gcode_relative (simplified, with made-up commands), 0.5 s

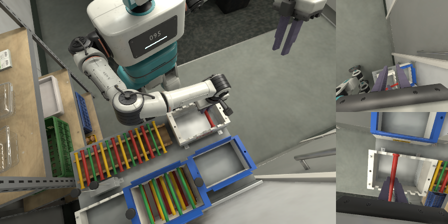R 414 72 154, -7 2 -100, -20 -98 0, 15. L 448 339 419, 34 -7 -94, 92 -20 34, 30. Base. Camera 589 -220 912, -33 18 -93, 56 82 -4

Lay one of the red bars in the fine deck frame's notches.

T1 G91 G1 X20.6 Y49.4 Z-20.7 A0.1 B0.6 C0.0 S0.0
